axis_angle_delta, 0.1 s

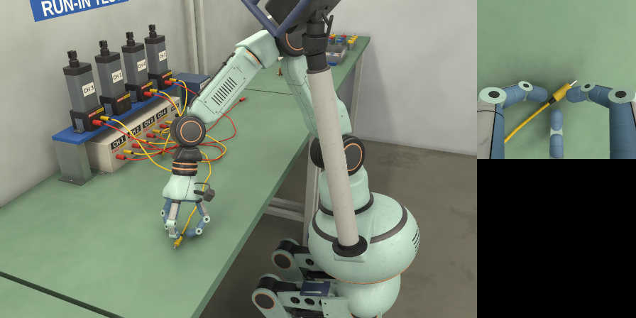R 261 440 10, -7 42 -91, 77 60 22, 28, tips 0 -22 133, 19 11 133, -20 11 133. Base. Camera -189 1077 631, 36 -80 -48, -92 -40 -3

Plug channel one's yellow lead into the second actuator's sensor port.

position: 0.0 0.0 -1.0; rotation: 0.02 -0.16 -0.99 0.2; gripper: 2.3; thumb: 0.0 0.5 0.0; index: -0.4 -0.3 0.0; middle: 0.5 -0.3 0.0
base: 0.0 0.0 0.0
